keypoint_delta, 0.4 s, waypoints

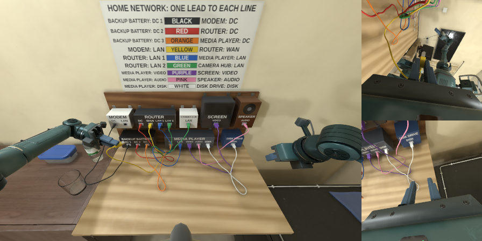R 343 372 304, 0 86 50, 100 0 0, 30. L -269 375 376, 94 22 -26, 19 -97 -13, 12. Base. Head 0 34. Camera 589, 0 56 83, 100 0 0

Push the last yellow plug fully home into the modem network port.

R500500500 L474523487507474601517451593
